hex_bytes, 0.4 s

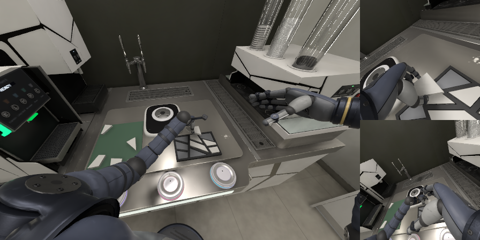R 230 213 274, -87 47 12, 15 2 99, 96, tips 15 -12 123, 21 106 124, 4 106 125, -13 107 122, -28 104 102. L 89 588 534, 24 97 -3, -11 -1 -99, 31, tips 15 -14 124, 15 -76 125, 6 -45 63, -10 -42 56, -22 -41 51. Camera 1596, 0 69 72, 100 0 0

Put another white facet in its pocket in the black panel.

800800800800800800000800800800800800800800800800800800800800800800B707D7A2B80E8127C4D4E800800800800800800800800800800800800800800800
